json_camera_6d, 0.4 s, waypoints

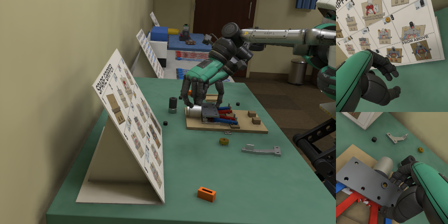R 151 -28 1249, -6 95 31, -100 -5 -2, 52, tips 15 14 124, 21 81 125, 4 81 126, -12 81 122, -28 88 110. L 79 -29 996, -6 93 35, 87 -12 47, 18, tips 15 -30 124, 24 -62 125, 6 -63 125, -10 -40 66, -21 -39 60. Base. Camera 446, 5 -94 -35
{"right": {"position": [0.151, -0.028, 1.249], "rotation": [0.004, 0.315, -0.949, -0.998, -0.052, -0.022], "gripper": 0.052, "thumb": [0.015, 0.014, 0.124], "index": [0.021, 0.081, 0.125], "middle": [0.004, 0.081, 0.126], "ring": [-0.012, 0.081, 0.122], "little": [-0.028, 0.088, 0.110]}, "left": {"position": [0.079, -0.029, 0.996], "rotation": [-0.485, -0.334, 0.808, 0.872, -0.125, 0.473], "gripper": 0.018, "thumb": [0.015, -0.030, 0.124], "index": [0.024, -0.062, 0.125], "middle": [0.006, -0.063, 0.125], "ring": [-0.010, -0.040, 0.066], "little": [-0.021, -0.039, 0.060]}, "base": [0.000, 0.000, 0.000]}

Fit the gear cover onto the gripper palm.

{"right": {"position": [0.151, -0.020, 1.251], "rotation": [0.005, 0.314, -0.949, -0.998, -0.052, -0.022], "gripper": 0.037, "thumb": [0.016, 0.049, 0.115], "index": [0.021, 0.062, 0.122], "middle": [0.004, 0.070, 0.123], "ring": [-0.012, 0.075, 0.121], "little": [-0.028, 0.089, 0.110]}, "left": {"position": [0.079, -0.029, 0.996], "rotation": [-0.485, -0.334, 0.808, 0.872, -0.125, 0.473], "gripper": 0.018, "thumb": [0.015, -0.030, 0.124], "index": [0.024, -0.062, 0.125], "middle": [0.006, -0.063, 0.125], "ring": [-0.010, -0.040, 0.066], "little": [-0.021, -0.039, 0.060]}, "base": [0.000, 0.000, 0.000]}
